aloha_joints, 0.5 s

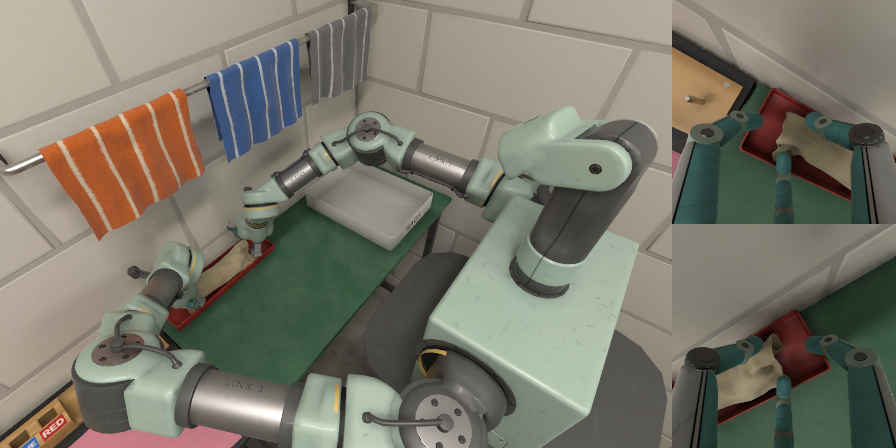R joints 98 0 -122 68 -120 67 29, 672 -2 880, 47 -7 -88, -78 -50 -38, 54, tips 0 -35 147, 30 17 147, -31 17 147. L joints 96 34 -117 84 -129 63 16, 672 246 877, 47 7 -88, 78 -50 38, 53, tips 0 35 147, 30 -17 146, -30 -17 147. Torso joints 347. Base. Camera 49 362 1625, 45 -53 -72, -78 -62 -3
[1.681, 0.588, -2.048, 1.467, -2.243, 1.102, 0.285, 0.37, 0.000, 0.035, 0.147, 0.030, -0.017, 0.146, -0.030, -0.017, 0.147, 1.703, 0.005, -2.136, 1.181, -2.086, 1.170, 0.513, 0.38, 0.000, -0.035, 0.147, 0.030, 0.017, 0.147, -0.031, 0.017, 0.147, 0.347, 0.000, 0.000, 0.000]

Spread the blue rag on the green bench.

[1.715, 0.615, -2.050, 1.504, -2.235, 1.123, 0.271, 0.38, 0.000, 0.035, 0.146, 0.030, -0.017, 0.147, -0.030, -0.018, 0.147, 1.740, 0.034, -2.133, 1.242, -2.086, 1.185, 0.525, 0.38, 0.000, -0.035, 0.147, 0.030, 0.017, 0.147, -0.030, 0.017, 0.147, 0.347, 0.000, 0.000, 0.000]
